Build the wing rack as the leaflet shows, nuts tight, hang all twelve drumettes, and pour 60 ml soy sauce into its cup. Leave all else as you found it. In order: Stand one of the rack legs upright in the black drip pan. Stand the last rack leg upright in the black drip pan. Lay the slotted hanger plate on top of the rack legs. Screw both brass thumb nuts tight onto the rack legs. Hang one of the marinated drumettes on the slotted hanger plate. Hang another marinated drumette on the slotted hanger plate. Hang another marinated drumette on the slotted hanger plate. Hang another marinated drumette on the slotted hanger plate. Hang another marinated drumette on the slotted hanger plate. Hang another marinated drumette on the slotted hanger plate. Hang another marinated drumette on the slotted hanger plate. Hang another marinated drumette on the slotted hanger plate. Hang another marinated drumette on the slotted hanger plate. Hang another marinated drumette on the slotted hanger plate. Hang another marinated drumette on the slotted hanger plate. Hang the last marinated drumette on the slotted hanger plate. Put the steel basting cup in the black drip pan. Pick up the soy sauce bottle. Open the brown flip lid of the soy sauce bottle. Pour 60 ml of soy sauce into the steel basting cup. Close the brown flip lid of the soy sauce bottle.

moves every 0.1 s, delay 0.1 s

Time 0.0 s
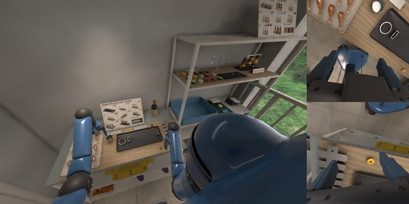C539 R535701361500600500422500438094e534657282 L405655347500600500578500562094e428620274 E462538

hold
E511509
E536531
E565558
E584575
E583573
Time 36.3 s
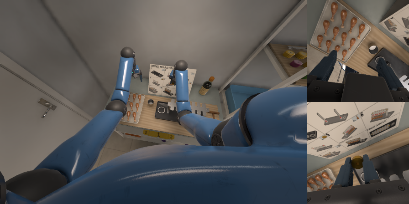C560 R542664390499597524589512456026e547639302 L464648381500600500597500524094e454613305 E486560

B483482467
B477476455
B472471446
B469469440
B467468437
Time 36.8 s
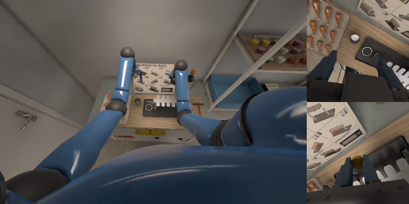C560 R541664390498597524589512456026e546638302 L463648381500600500597500524094e453613305 E486560

B468468438
B470470442
B474475449
B479480458
B485485470
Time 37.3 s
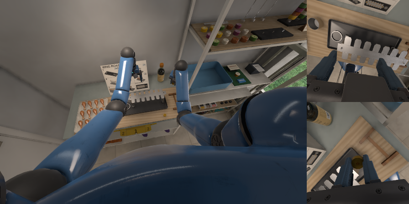C560 R541664391498597525589513457026e543639304 L463648381499600500597501524094e450613306 E486560

B492491483
hold
hold
hold
hold
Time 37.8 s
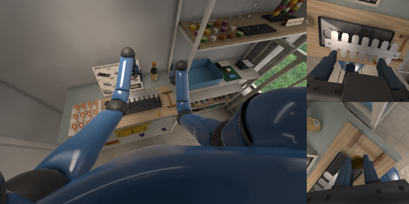C560 R542664390499597524589512457026e548639302 L464648381500600500597500524094e455613305 E486560

hold
hold
R503499498
hold
hold
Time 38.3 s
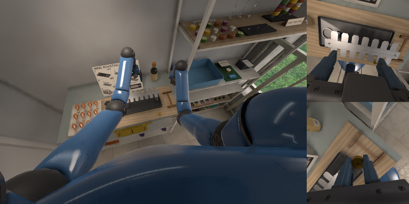C560 R541664390498597525589513457026e545639303 L463648381500600500597500524094e453613306 E486560

hold
L511511492500493500460
L525522481500486500460
L537529470500480500460
L544531462500476500500
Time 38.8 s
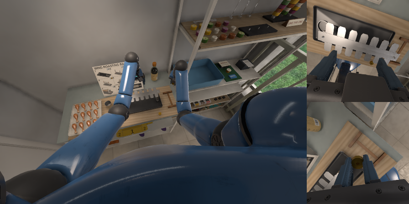C560 R541664390499597524589512456026e546639302 L473656374500600500591500542092e458620298 E486560

L546533458500474500460
L545534458500473500463
L543538461500471500500
L542543466500469499500
L539550474500465499500
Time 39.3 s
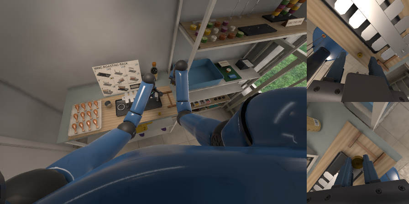C560 R541664390498597525589512457026e546639303 L498677352500600500557500582043e466633281 E486560

L535556482500462500500
L530560490500459500500
L525559496500458499500
L517545497500466499500
L510527498501478499500
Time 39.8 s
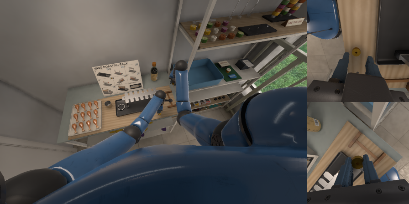C560 R541664390498597525589513456026e546639303 L512707346499600499489501599040e472632279 E486560

L505514499501487499500
L502507499500493500500
hold
hold
hold
L500510500501500499500
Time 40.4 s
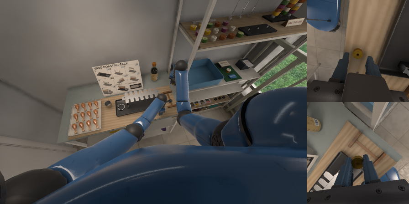C560 R541664390498597525589513457026e546639303 L514711346500600500476500597040e474630281 E486560

L500520500
L500521500
L500515501
L500508500
hold
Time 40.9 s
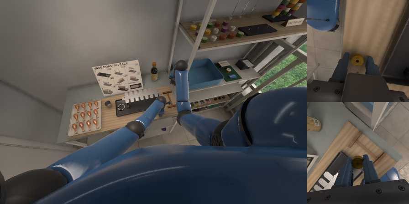C560 R541664390498597525589512457026e546639303 L514720346500600500476500597040e476627284 E486560

hold
L499499499500500500460
hold
L500500500
hold
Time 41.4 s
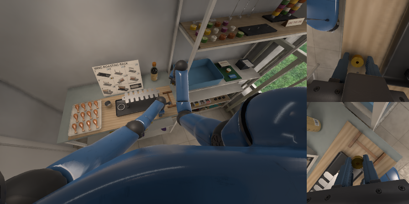C560 R541664390498597525589513457026e546639303 L514720346500600500476500597040e476627284 E486560

hold
hold
hold
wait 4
L501499499
hold
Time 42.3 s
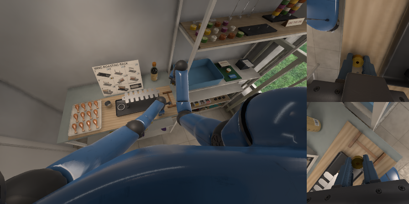C560 R541664390498597525589513457026e546639303 L514720346500600500476500597025e476627284 E486560

hold
hold
L500488500
L497476501500499500500
L485466505500493500500
R498500499500499500500 L472461509500485500500
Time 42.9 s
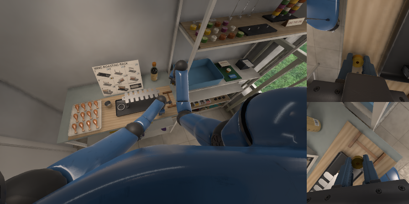C560 R541664390498597525589513457026e546639303 L513713346501600500474500597025e472632280 E486560

R487503496498494499500 L461456508500479500500
R474508492495488498500 L454453505500476500500
R462512488492483497500 L448454502499474500500
R454515485490479497500 L445458500499474501500
R451516484490477497500 L442463502499473501500
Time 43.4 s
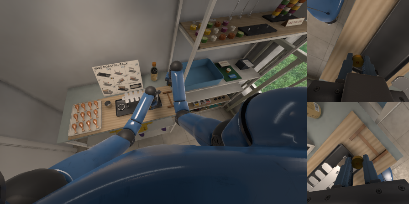C560 R528668386498599515597506475026e540638304 L490689349501600501437500577025e459639274 E486560

R454514485491479497500 L440468506499473501500
R466511488493484498500 L438475512500474501500
R478507493495489499500 L437482517500475500500
R489504496497494499500 L437489522500477500500
R495501498 L439495524500480501500
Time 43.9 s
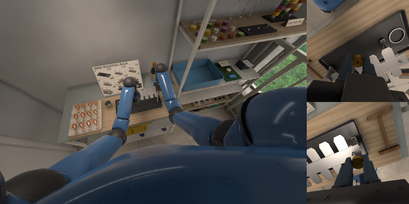C560 R510674380500600501600500505026e533635306 L457675355501600501408500539025e447637279 E486560

R498500500500499500500 L454499519500486501500
R499499500 L471500513500492501500
L485500507500496501500
R501499499 L493500503501498500500
hold
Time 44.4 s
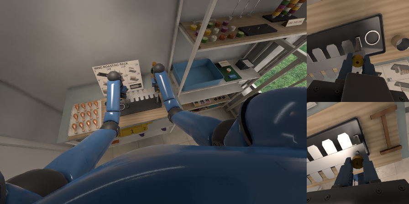C560 R509675380500600500600500507026e533635306 L438675363500600500402500521025e442634285 E486560

L499499500
hold
hold
hold
hold
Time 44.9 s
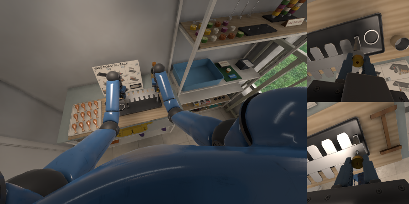C560 R509675380500600500600500507026e533635306 L437675363500600501402500520025e441634285 E486560

hold
R501499500
hold
R500499500
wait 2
R499503504 L501504504
R498507508 L502507508499499500500
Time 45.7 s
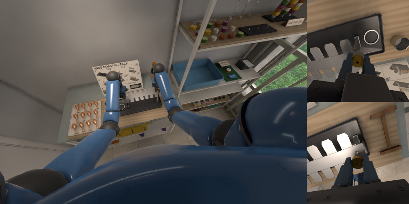C560 R509676382500600500600500507026e533635307 L438676365500600500402500520025e441633286 E486560

R499507506 L501506507
R500505502 L500504503
R500504500 L500503500
R500503499 L500503499
R500503498 L500503499
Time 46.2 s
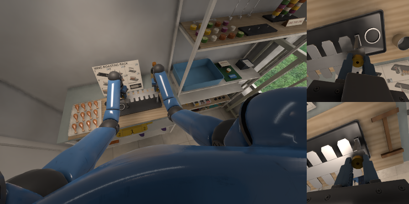C560 R508678383500600500600500507026e533634307 L438678366500600500402500519025e441632287 E486560

R500503499 L500503499
R500502500
R500501500499500500500 L500501500
hold
hold
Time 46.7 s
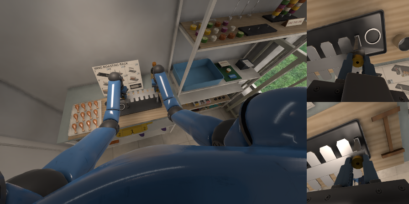C560 R508680382500600499600500507026e533634308 L438679366500600500402500519025e441632287 E486560

R500500500 L500501499
R500502500500504500500 L500502499500504500500
R500502500500524500500 L500502500500525500500
R500502500500546500500 L500501500500547500500
R500502500500557500500 L500501500500557500500
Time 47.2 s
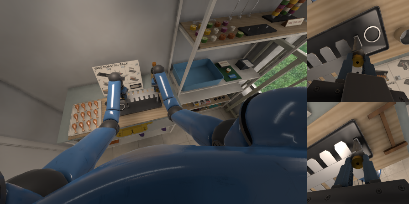C560 R508680383500600500596500471026e533634308 L438680366500600500415500553025e441632287 E486560

R500502500500559500500 L500501500500558500500
R500502500500559500500 L500501500500558500500
R500502500500559500500 L500501500500559500500
R500502500500559500500 L500501500500559500500
R501502500500559500500 L500501500500559500500
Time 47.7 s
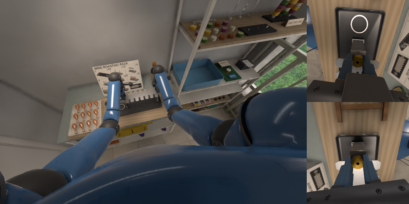C560 R508680383500600500517500401026e533634308 L438680366500600500510500600025e441632287 E486560

R501502500500559500500 L500501500500558500500
R501502500500559500500 L500501500500558500500
R501502500500559500500 L500501500500559500500
R501502499500559500500 L500501500500559500500
R501502499500559500500 L500501499500558500500
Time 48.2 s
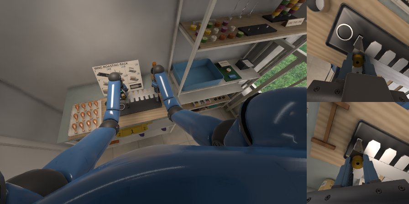C560 R508680383500600501419500441026e533634308 L438680366500600500593500536025e441632287 E486560

R500502499500559500500 L500501499500558500500
R500502499499559500500 L500501500500559500500
R500502499499558500500 L500501500500559500500
R500502499500558500500 L500501500500558500500
R500502499500559500500 L500501499500558500500
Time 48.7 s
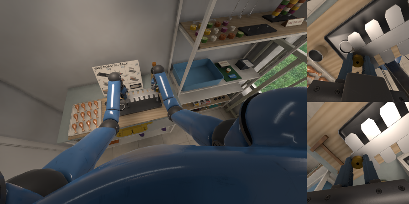C560 R508680383500600500411500545026e532634308 L438680366500600500574500433025e441632287 E486560

R500502499500559500500 L500501499500559500500
R500502499500559500500 L500501500500559500500
R500502499500559500500 L500501500500558501500
R500502499500559500500 L500501500500558501500
R500502499500559501500 L500501500500559500500
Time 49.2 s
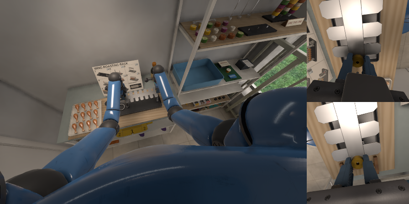C560 R508680383501600500501500600026e532634308 L438680366500600500473500404025e441632287 E486560

R500502499500559501500 L500501500500559500500
R500502499500558500500 L500501500500558500500
R499502499500554500500 L500501500500554500500
R499501499500534500500 L500501500500534500500
R500501499500513500500
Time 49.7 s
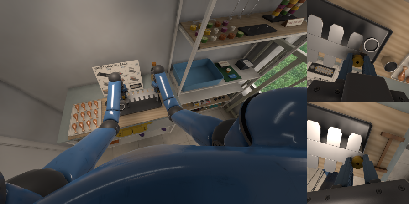C560 R508680383500600500582500557026e533634308 L438680366500600501406500467025e441633287 E486560

L500501500499502500500
R500501500
hold
R500502500499500500510 L500501500500499500510
hold
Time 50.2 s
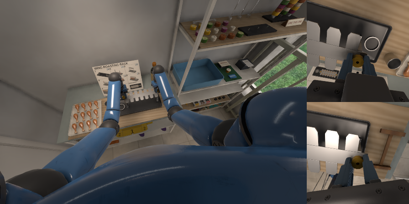C560 R508680383500600500583500555026e532634308 L438680366500600500405500469025e441633287 E486560

hold
hold
hold
hold
R500498499500495500500 L500499500500496500500
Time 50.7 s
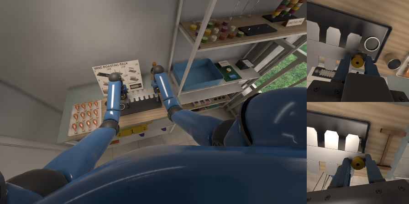C560 R508681382500600499583500555036e533634307 L438680366500600500405500468035e442632286 E486560

R500498499501475500500 L500499500500475500500
R500498500501454500500 L500498499500453500500
R500498500500444500500 L500498499500444500500
R500499500499442500500 L500499500500442500500
R500500500500442500500 L500500500500442500500
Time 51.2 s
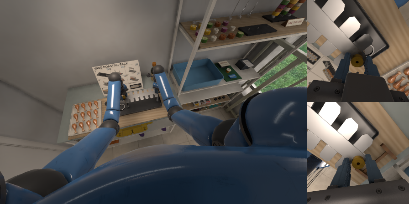C560 R508680383500600500518500598036e533634308 L438680366500600500457500410035e441632287 E486560

R500500500500441500500 L500500500500442500500
R500500500500441500500 L500500500500441500500
R500499500500442500500 L500500500500441500500
R500499499500442500500 L500500500500442500500
R500500499500441500500 L500499500500442500500
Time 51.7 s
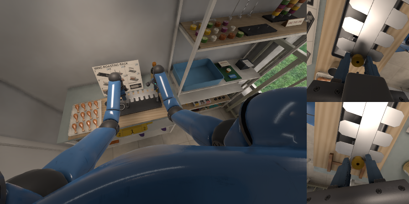C560 R508680383500600500420500560036e533634307 L438680366500600500562500421035e441632287 E486560

R500500500500441500500 L500499500500442500500
R500500500500442500500 L500500499500442500500
R500500500500442500500 L500500499500441500500
R500500500500442500500 L500500500500441500500
R500499500500441500500 L500499500500441500500
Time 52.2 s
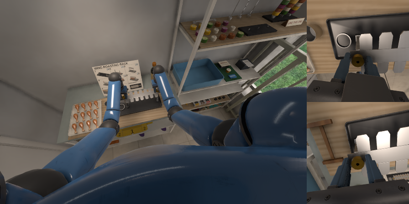C560 R508680383500600500411500455036e533634307 L438680366500600500598500520035e441632287 E486560

R500499500500441500500 L500500500500442499500
R500500499500442500500 L500500500500442500500
R500500499500442500500 L500500499500441500500
R500500500500441500500 L501499499501441500500
R500499500501441500500 L500500500500442500500
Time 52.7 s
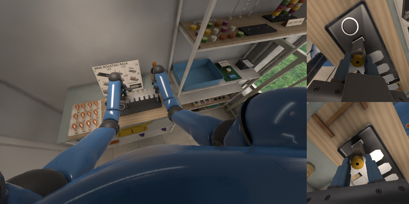C560 R508680383499600500501500400036e533634308 L438680366500600500525500597035e441633286 E486560

R500499500501442500500 L500500500500442500500
R500500499500442500500 L500499500500442500500
R500500500500441500500 L500500500500441500500
R500500500500442500500 L500500500500441500500
R500500500500442500500 L500500499500442500500
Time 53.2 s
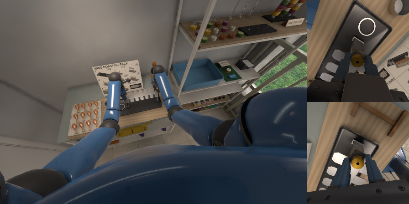C560 R508680383500600499594500466036e533634308 L438680366500600500418500557035e441632287 E486560

R500499499501446500465 L500499499500446500465
R500499499501466500500 L500499500500466500500
R500500500500488500500 L500499500500488500500
hold
R500500500500500500500
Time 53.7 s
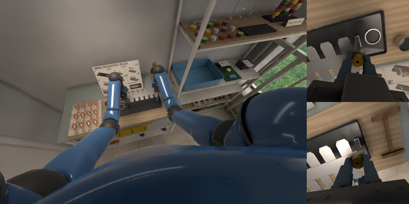C560 R508680383500600500600500507027e533634308 L438680366500600500402500520027e441632287 E486560

hold
R500500500500504500500 L500500500500504500500
R500500500500525500500 L500500500500525500500
R500500500500547500500 L500500500501547500500
R500500500500556500500 L500500500501556500500
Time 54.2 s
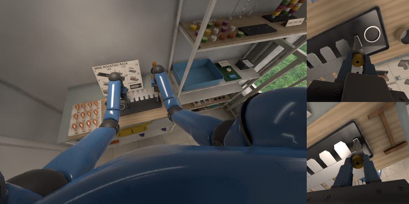C560 R508680383500600500596500470027e533634308 L438680366500600500416500554027e441632287 E486560

R500500500500558500500 L500500500500558500500
R501500500500559500500 L500500500500559500500
R501500500500559500500 L500500499500559500500
R500500500500558500500 L500500500500558500500
R500500499500558500500 L500500500500558500500
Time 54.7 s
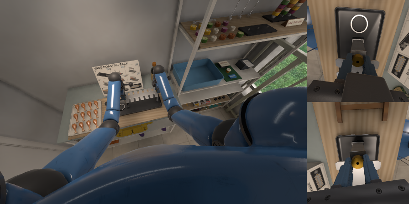C560 R508680383500600501517501401027e533634307 L438680366500600500510500600027e441632287 E486560

R500500499500558500500 L500500500500558500500
R500500499499559500500 L500500500500559500500
R500500499499559500500 L500500500500559500500
R500500499500559500500 L500500500500559500500
R500500499500558500500 L500500500500558500500
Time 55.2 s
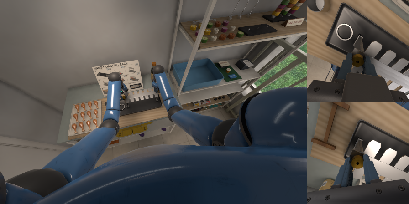C560 R508680383500600501419501441027e533634307 L438680366500600500593500536027e441632287 E486560

R500500499500558501500 L500500499500558500500
R500500499500559501500 L500500499500559500500
R500500500499559500500 L500500500500559500500
R500500500499558500500 L500500500500558500500
R500500499500558500500 L500500500500558500500
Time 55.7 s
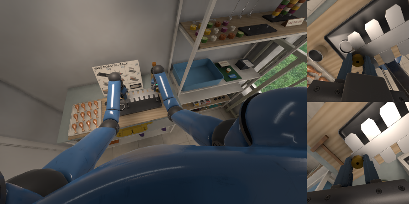C560 R508680383500600500411500546027e532634308 L438680366500600500574500432027e441632287 E486560

R500500499500559500500 L500500500500558500500
R500500499500559500500 L500500499500559500500
R500500499500558500500 L500500499500559500500
R500500499500558500500 L500500500500559500500
R500500500500559500500 L500500500500559500500
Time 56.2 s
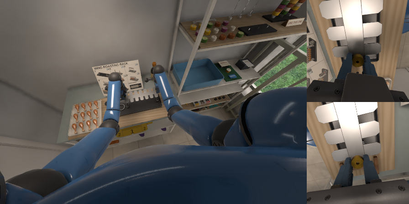C560 R508680383500600500501500600027e533634307 L438680366500600500472500404027e441632287 E486560

R500500500500559500500 L500500499500558500500
R500500500500558500500 L500500499500558500500
R500500499500554500500 L500500500500555500500
R500500499500534500500 L500500500500534500500
R500500500500512500500 L500500499500512500500
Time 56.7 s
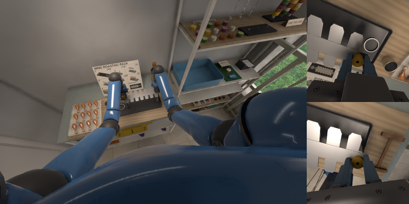C560 R508680383500600500582500557027e533634307 L438680366500600500406500467027e442632287 E486560

hold
hold
R500500500500500500510 L500500500500499500510
R500500500500500500508 L500500500500499500508
hold
hold
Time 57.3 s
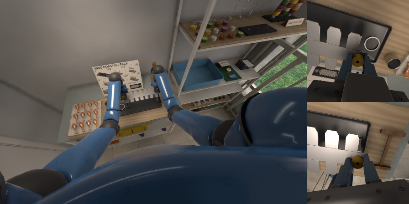C560 R508680383500600500583500556028e533634308 L438680366500600500405500468034e442632287 E486560

hold
hold
R500499499500496500500 L500500500500496500500
R500499499500476500500 L500499500500476500500
R500499500500454500500 L500499499500454500500
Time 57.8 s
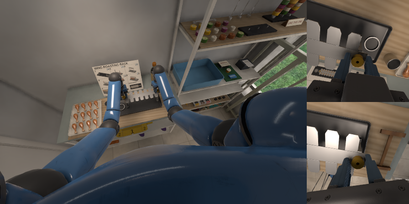C560 R508680383500600500579500562035e533634307 L438680366500600500408500461035e442632287 E486560

R500499500500443500500 L500499499500444500500
R500500500500442500500 L500500500500442500500
R500500500500442500500 L500500500500441500500
R500500500500442500500 L500500500500441500500
R500499499500441500500 L500499500500442500500
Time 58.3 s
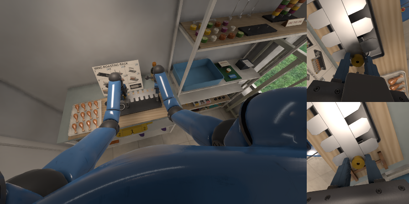C560 R508680383500600500485500599035e533634308 L438680366500600500489500401035e442632287 E486560

R500499499500441500500 L500499500500442500500
R500500500500442500500 L500500499500442500500
R500500500500442500500 L500500499500442500500
R500500500500441500500 L500500500500441500500
R500500500500441500500 L500499500500441500500
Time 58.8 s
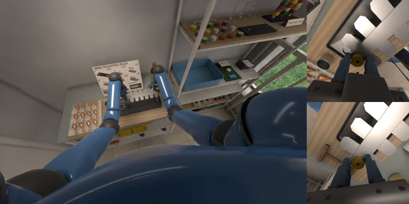C560 R508680383500600500402500519035e533634308 L438680366500600500590500456035e441632287 E486560

R500500500500442500500 L500499500500442500500
R500499500500442500500 L500500500500442500500
R500499499500442500500 L500500500500442500500
R500500499500442500500 L500500499501441500500
R500500500501442500500 L500500499501441500500
